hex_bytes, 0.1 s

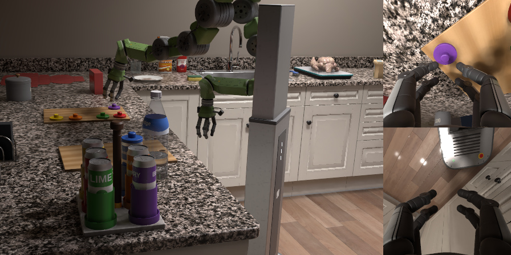R 93 663 2321, 0 100 0, -50 0 -87, 40, tips 18 -28 147, 18 28 146, -18 28 146, -18 -28 146. L -379 491 2340, -28 96 8, -31 -1 -95, 33, tips 18 25 147, 18 -25 147, -18 -25 147, -18 25 147. Base. Camera 1471, 1 26 96, 100 -3 0

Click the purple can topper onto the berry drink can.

800800800800800800AE78008008008008008008008008008008008007FE7F2806800800800BBC800800800800800800800800800800800800800800800
